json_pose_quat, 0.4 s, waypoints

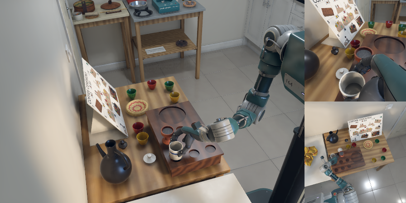R 516 -84 990, 63 3 -78, 4 -100 -1, 50, tips 14 14 124, 24 79 126, 6 79 125, -11 43 56, -22 42 51. Base. Camera 775 615 1836, -19 -76 -63, -96 28 -6
{"arm": {"position": [0.516, -0.084, 0.990], "rotation": [0.012, -0.942, -0.018, -0.334], "gripper": 0.050, "thumb": [0.014, 0.014, 0.124], "index": [0.024, 0.079, 0.126], "middle": [0.006, 0.079, 0.125], "ring": [-0.011, 0.043, 0.056], "little": [-0.022, 0.042, 0.051]}, "base": [0.000, 0.000, 0.000]}

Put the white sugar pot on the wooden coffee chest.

{"arm": {"position": [0.516, -0.085, 0.986], "rotation": [0.013, -0.942, -0.019, -0.334], "gripper": 0.035, "thumb": [0.015, 0.026, 0.123], "index": [0.023, 0.072, 0.125], "middle": [0.006, 0.073, 0.124], "little": [-0.021, 0.041, 0.051]}}
